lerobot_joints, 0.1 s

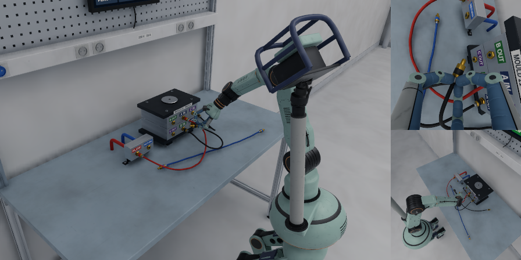R joints 18 8 110 58 44 -19, 512 -21 152, 49 42 -77, 74 -66 11, 6, tips 0 -12 133, 8 4 129, -7 10 133. Torso joints 201. Base. Camera -280 1257 1009, 46 -73 -51, -83 -55 4
{"j1.pos": 17.8, "j2.pos": 8.0, "j3.pos": 110.5, "j4.pos": 57.7, "j5.pos": 43.7, "j6.pos": -18.6, "grip.pos": 4, "thumb_x.pos": 0.0, "thumb_y.pos": -12.0, "thumb_z.pos": 133.0, "index_x.pos": 7.7, "index_y.pos": 4.2, "index_z.pos": 128.8, "middle_x.pos": -7.3, "middle_y.pos": 9.7, "middle_z.pos": 133.0, "t1.pos": 201.4, "forward.pos": 0.0, "left.pos": 0.0, "turn_left.pos": 0.0}

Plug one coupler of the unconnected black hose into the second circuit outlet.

{"j1.pos": 13.7, "j2.pos": 6.8, "j3.pos": 112.8, "j4.pos": 60.2, "j5.pos": 34.2, "j6.pos": -11.1, "grip.pos": 0, "thumb_x.pos": 0.0, "thumb_y.pos": -6.6, "thumb_z.pos": 129.9, "index_x.pos": 7.4, "index_y.pos": 3.9, "index_z.pos": 129.1, "middle_x.pos": -2.3, "middle_y.pos": 1.7, "middle_z.pos": 128.0, "t1.pos": 201.4, "forward.pos": 0.0, "left.pos": 0.1, "turn_left.pos": 0.0}
